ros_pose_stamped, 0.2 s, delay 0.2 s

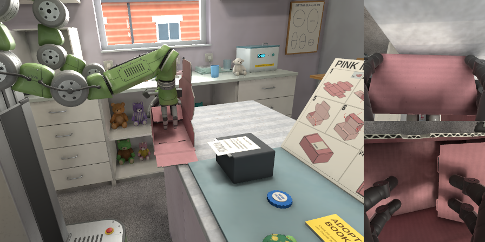R 498 -1 899, 0 29 -96, 1 96 29, 68, tips 19 -43 147, 18 41 146, -18 42 146, -18 -43 147. L 498 95 880, 0 -70 -72, 100 1 0, 110, tips 19 62 148, 18 -64 148, -18 -79 142, -18 77 144. Base. Camera 441 -850 1208, 12 93 -35, 99 -14 -5
right_pose: {position: {x: 0.4983, y: -0.0005, z: 0.8991}, orientation: {x: 0.003, y: 0.989, z: 0.146, w: 0.002}}
right_gripper: {position: 0.0676}
right_thumb: {thumb_x: 0.0185, thumb_y: -0.0427, thumb_z: 0.1467}
right_index: {index_x: 0.0184, index_y: 0.0409, index_z: 0.1464}
right_middle: {middle_x: -0.0184, middle_y: 0.0418, middle_z: 0.1464}
right_ring: {ring_x: -0.0184, ring_y: -0.0428, ring_z: 0.1466}
left_pose: {position: {x: 0.4979, y: 0.0954, z: 0.8797}, orientation: {x: 0.653, y: 0.657, z: -0.265, w: 0.266}}
left_gripper: {position: 0.1099}
left_thumb: {thumb_x: 0.0189, thumb_y: 0.0622, thumb_z: 0.1484}
left_index: {index_x: 0.0184, index_y: -0.0637, index_z: 0.1479}
left_middle: {middle_x: -0.0184, middle_y: -0.0794, middle_z: 0.1420}
left_ring: {ring_x: -0.0184, ring_y: 0.0772, ring_z: 0.1437}
base: {forward: 0.0000, left: 0.0000, turn_left: 0.000}

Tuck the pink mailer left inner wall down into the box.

right_pose: {position: {x: 0.4979, y: 0.0057, z: 0.8873}, orientation: {x: 0.003, y: 0.991, z: 0.133, w: 0.003}}
right_gripper: {position: 0.0695}
right_thumb: {thumb_x: 0.0185, thumb_y: -0.0434, thumb_z: 0.1465}
right_index: {index_x: 0.0184, index_y: 0.0419, index_z: 0.1464}
right_middle: {middle_x: -0.0184, middle_y: 0.0425, middle_z: 0.1465}
right_ring: {ring_x: -0.0184, ring_y: -0.0426, ring_z: 0.1467}
left_pose: {position: {x: 0.4982, y: 0.0932, z: 0.8794}, orientation: {x: 0.654, y: 0.657, z: -0.265, w: 0.265}}
left_gripper: {position: 0.0949}
left_thumb: {thumb_x: 0.0189, thumb_y: 0.0572, thumb_z: 0.1494}
left_index: {index_x: 0.0184, index_y: -0.0516, index_z: 0.1499}
left_middle: {middle_x: -0.0184, middle_y: -0.0732, middle_z: 0.1450}
left_ring: {ring_x: -0.0184, ring_y: 0.0671, ring_z: 0.1477}
base: {forward: 0.0000, left: -0.0002, turn_left: 0.000}
